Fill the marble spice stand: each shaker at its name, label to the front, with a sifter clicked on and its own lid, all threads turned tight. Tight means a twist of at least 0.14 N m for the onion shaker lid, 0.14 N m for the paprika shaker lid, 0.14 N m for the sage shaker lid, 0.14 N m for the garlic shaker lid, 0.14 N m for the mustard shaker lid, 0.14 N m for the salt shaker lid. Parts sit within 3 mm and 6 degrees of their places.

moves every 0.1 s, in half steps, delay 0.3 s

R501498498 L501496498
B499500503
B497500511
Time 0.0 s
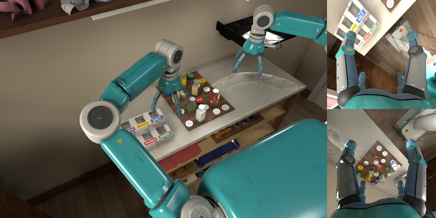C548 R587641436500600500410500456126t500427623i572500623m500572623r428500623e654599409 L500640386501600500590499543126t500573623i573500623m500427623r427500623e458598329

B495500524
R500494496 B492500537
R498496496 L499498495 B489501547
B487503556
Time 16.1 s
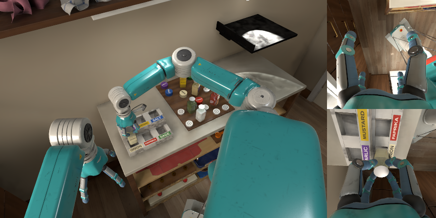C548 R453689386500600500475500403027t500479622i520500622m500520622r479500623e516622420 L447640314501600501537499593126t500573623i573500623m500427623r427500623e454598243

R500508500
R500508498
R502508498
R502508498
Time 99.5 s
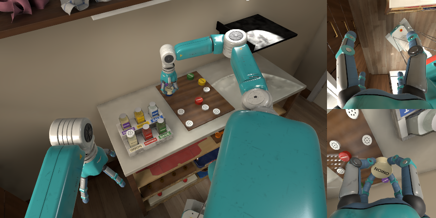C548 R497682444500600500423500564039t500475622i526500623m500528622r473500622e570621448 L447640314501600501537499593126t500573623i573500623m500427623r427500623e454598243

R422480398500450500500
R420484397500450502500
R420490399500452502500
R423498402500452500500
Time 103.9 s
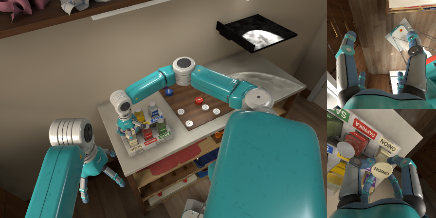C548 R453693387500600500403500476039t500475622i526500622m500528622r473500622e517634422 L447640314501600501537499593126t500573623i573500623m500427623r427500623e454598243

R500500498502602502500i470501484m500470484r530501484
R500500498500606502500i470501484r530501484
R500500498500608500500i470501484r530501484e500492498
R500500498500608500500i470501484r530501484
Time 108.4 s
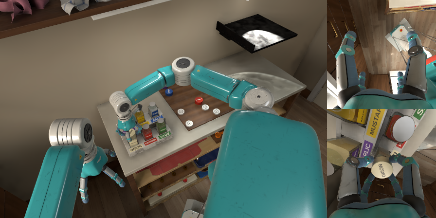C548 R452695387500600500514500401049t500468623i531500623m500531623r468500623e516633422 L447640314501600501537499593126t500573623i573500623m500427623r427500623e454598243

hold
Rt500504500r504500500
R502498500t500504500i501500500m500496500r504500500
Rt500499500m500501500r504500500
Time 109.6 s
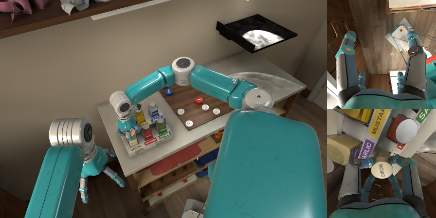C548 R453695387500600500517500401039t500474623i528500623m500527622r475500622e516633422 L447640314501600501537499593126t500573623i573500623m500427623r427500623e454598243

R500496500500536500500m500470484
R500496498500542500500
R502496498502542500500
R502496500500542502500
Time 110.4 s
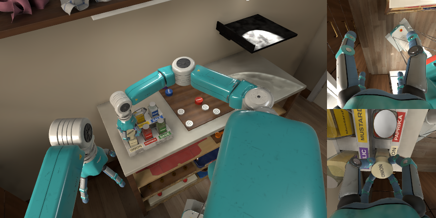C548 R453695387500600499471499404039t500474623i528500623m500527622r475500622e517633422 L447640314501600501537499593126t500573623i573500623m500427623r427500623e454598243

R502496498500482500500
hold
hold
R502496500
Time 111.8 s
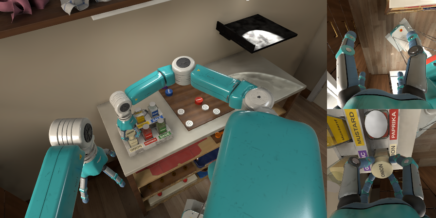C548 R453695387500600500460500408046t500470623i531500623m500530623r472500623e516633422 L447640314501600501537499593126t500573623i573500623m500427623r427500623e454598243

R502472500r495500500
R510454503500498502500t500499500i501500500m500502500r497500500
R523440509502492502500
R545446523502478500500
R572466535500464498500
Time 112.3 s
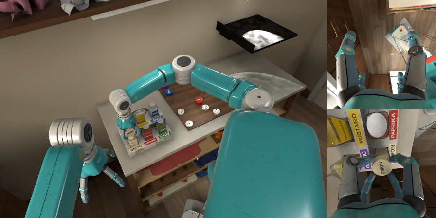C548 R453691387500600500460500408051t500468623i532500623m500532623r468500623e517631422 L447640314501600501537499593126t500573623i573500623m500427623r427500623e454598243

R592488546498450498500
R608504552498442500500
R617514556500436500500
R621518556500434498500
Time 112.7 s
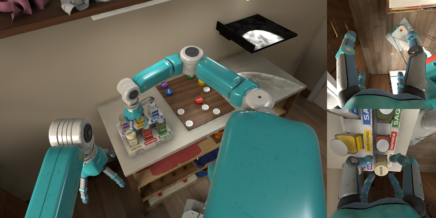C548 R467682394500600500485500401050t500468623i533500623m500532623r468500623e529625433 L447640314501600501537499593126t500573623i573500623m500427623r427500623e454598243

R621518556500432498500
R623520556498432498500
R623520555498432498500
R623522555500432498500
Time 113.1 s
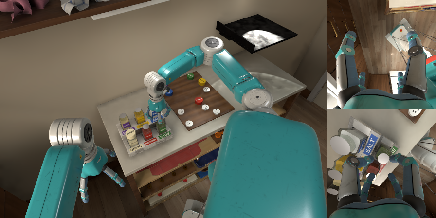C548 R489686405499600500527500404050t500468623i533500623m500532623r468500623e547625443 L447640314501600501537499593126t500573623i573500623m500427623r427500623e454598243

R622522552500430500500
R622524550498430500500
R624526551498432500500
R624528551500432500500
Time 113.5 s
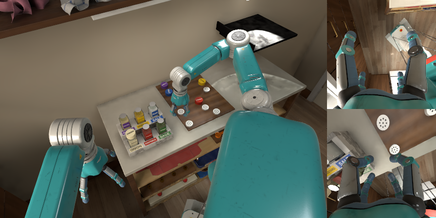C548 R518692419499600500575500433050t500468623i533500623m500532623r468500623e583619448 L447640314501600501537499593126t500573623i573500623m500427623r427500623e454598243

R620530548500432500500
R615534545500436498500
R597536539500448498500
R579536530500466500500e532482474
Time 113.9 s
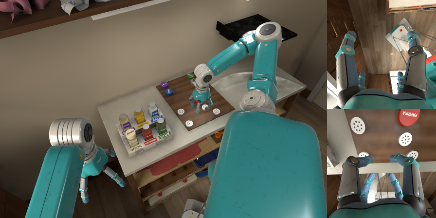C548 R541698429499600499596500472050t500468623i533500623m500532623r468500623e602611442 L447640314501600501537499593126t500573623i573500623m500427623r427500623e454598243

R554530520500482500500
R529522510500492500500
R513514506
R504506503
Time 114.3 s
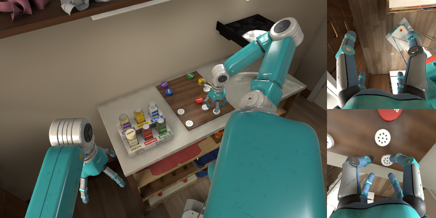C548 R560706436500600499600500504050t500468623i533500623m500532623r468500623e614603433 L447640314501600501537499593126t500573623i573500623m500427623r427500623e454598243

R502502500
hold
hold
hold
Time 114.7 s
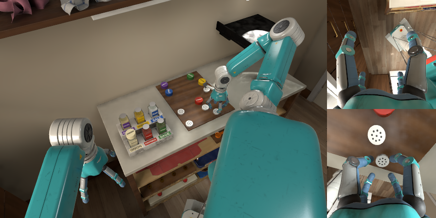C548 R563709438500600499600500506050t500468623i533500623m500532623r468500623e614603433 L447640314501600501537499593126t500573623i573500623m500427623r427500623e454598243

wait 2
R502512500
R504526501502500500500
R506534501
R504532501
R504524501
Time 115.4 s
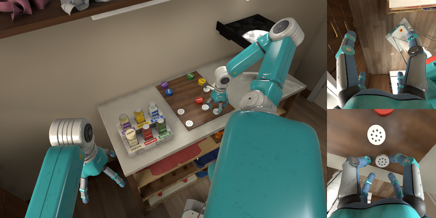C548 R563710437500600499600500506050t500468623i533500623m500532623r468500623e614604433 L447640314500600501537499593126t500573623i573500623m500427623r427500623e454598243

R502514500
hold
R500500498
Rt500504500i496500500m500496500r504500500
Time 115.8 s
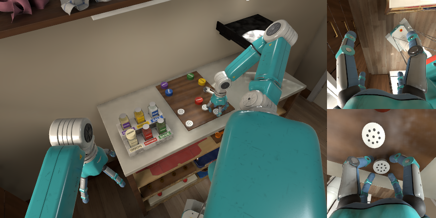C548 R564717438500600500600500506050t500468623i533500623m500532623r468500623e611607437 L447640314501600501537499593126t500573623i573500623m500427623r427500623e454598243

Rt500505500i495500500
Rm500495500r504500500
Rt500505500i495500500m500495500r505500500
Rt500505500i495500500m500495500
Rt500505500i495500500m500495500r504500500
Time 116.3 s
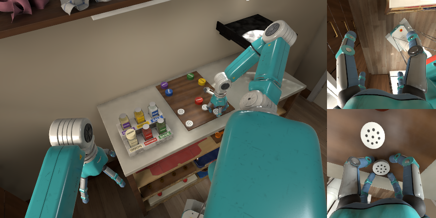C548 R564718438500600500600500506045t500471623i531500623m500530623r470500623e610607437 L447640314501600501537499593126t500573623i573500623m500427623r427500623e454598243

Rt500505500i495500500m500495500r505500500
Rt500499500i495500500m500501500
Rt500499500i495500500r499500500
Rt500504499i496500499m500495499r504500499
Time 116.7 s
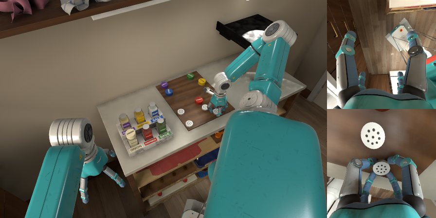C548 R564718438500600500600500506036t500476623i526500623m500526623r473500623e610607437 L447640314501600501537499593126t500573623i573500623m500427623r427500623e454598243

Rt500509497i489500496m500487496r511500496
Rt500514494i483500492m500481492r518500492
Rt500514494i481500491m500480491r520500491
Rr518500492
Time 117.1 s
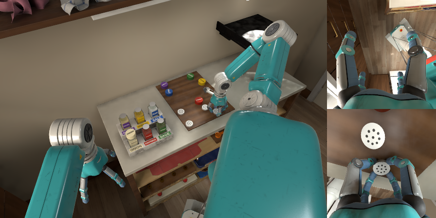C548 R564718438500600500600500506035t500477623i523500624m500526623r474500623e610607437 L447640314501600501537499593126t500573623i573500623m500427623r427500623e454598243

Rm500481492
Ri483500492
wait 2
R500484498
R492466497500498500500
R468450487500488500500
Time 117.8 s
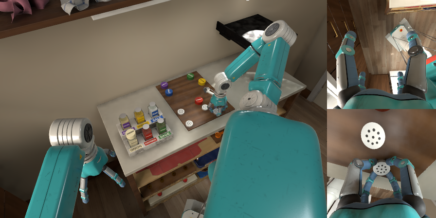C548 R564718438500600500600500506033t500478623i522500623m500524623r476500623e610608437 L447640314501600501537499593126t500573623i573500623m500427623r427500623e454598243

R443440477500476500500
R418442468500462500500
R400448463500450500500
R391452458498442500500
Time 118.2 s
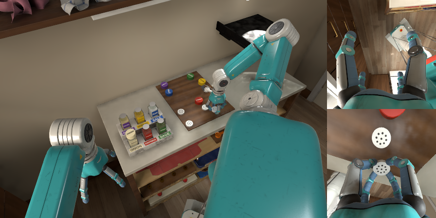C548 R559710436500600500599500512033t500478623i522500623m500524623r476500623e612606435 L447640314500600501537499593126t500573623i573500623m500427623r427500623e454598243

R389454455498440500500
R390456453500440500500
R390458453500440500500
R390458451500440500500e386532522
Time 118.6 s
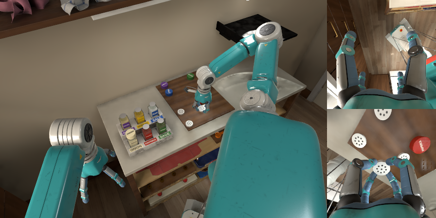C548 R538699427500600500588500548033t500478623i522500623m500524623r476500623e603611441 L447640314500600501537499593126t500573623i573500623m500427623r427500623e454598243

R390460451500442500500e377522508
R390462449500442502500
R390464448500442502500
R392468448500442500500
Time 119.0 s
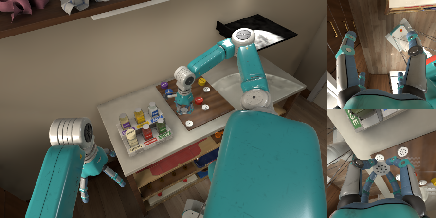C548 R514690417500600500558500581033t500478623i522500623m500524623r476500623e581620448 L447640314500600501537499593126t500573623i573500623m500427623r427500623e454598243

R397474446500444500500
R406482450500450502500
R418490456500458502500
R433504464500470500500
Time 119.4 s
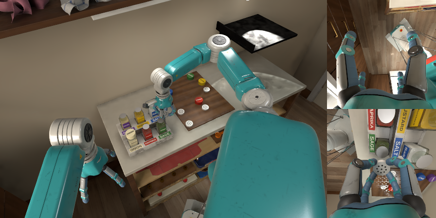C548 R490684406501600500519500598033t500478623i522500623m500524623r476500623e554624446 L447640314500600501537499593126t500573623i573500623m500427623r427500623e454598243

R448516472500482500500
R470518483502492502500
R489514492
R500508498
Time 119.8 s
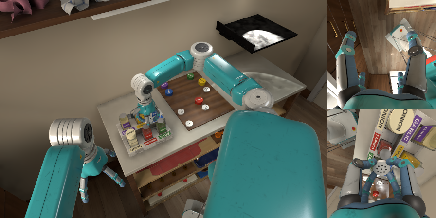C548 R473683397501600500491501600033t500478623i522500623m500524623r476500623e535627438 L447640314500600501537499593126t500573623i573500623m500427623r427500623e454598243

R500504500
hold
hold
R502498498
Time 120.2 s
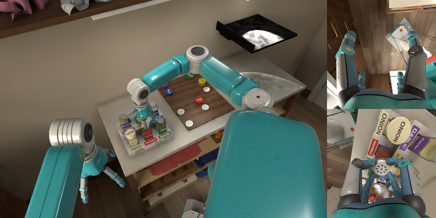C548 R470687395500600500489500599033t500478623i522500623m500524623r476500623e531629435 L447640314501600501537499593126t500573623i573500623m500427623r427500623e454598243

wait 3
R502504500
R502514502
R502518502
R502518500
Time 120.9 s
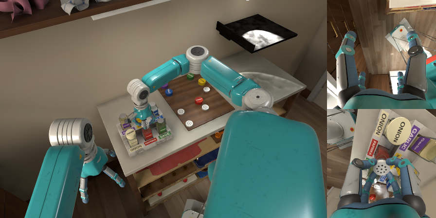C548 R470687395500600500489500599033t500478623i522500623m500524623r476500623e531629435 L447640314501600501537499593126t500573623i573500623m500427623r427500623e454598243

R502516500
R502514500
R502508500
hold
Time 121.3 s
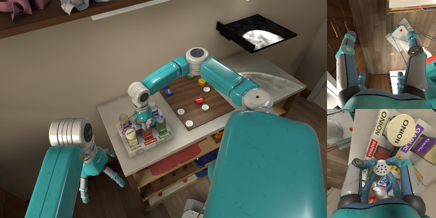C548 R470691395500600500489500599033t500478623i522500623m500524623r476500623e531631435 L447640314501600501537499593126t500573623i573500623m500427623r427500623e454598243

hold
R502502498t500522488i472500484m501469482r530500484
R502506498t500532478i459500468m501457466r542500468
R502510500t500534474i457500462m501455460r545500462
R502514500i457500462
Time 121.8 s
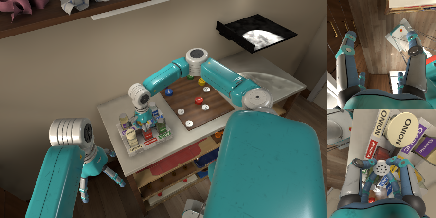C548 R470693396499600500489500599033t500478623i522500623m500524623r476500623e531632435 L447640314501600501537499593126t500573623i573500623m500427623r427500623e454598243

R502518500i457500463m501455460
R502522500498500498500
R502526500i457500463m500455462
R502530502
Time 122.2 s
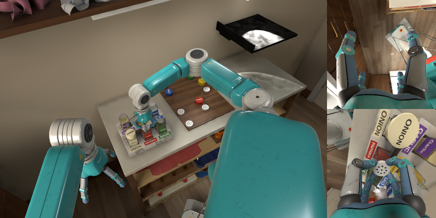C548 R470694395499600500489500599031t500480622i521500622m500524622r477500622e531633435 L447640313500600501537499593126t500573623i573500623m500427623r427500623e454598243

R504534503
R504538503
R498500502500500500500
R502500502500500498500
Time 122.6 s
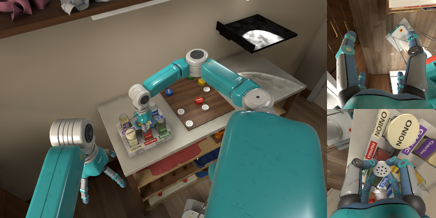C548 R470694395499600499489500599030t500480621i521500621m500524622r477500622e531633435 L448639313500600501537499593126t500573623i573500623m500427623r427500623e454598243

L498498502
hold
hold
hold
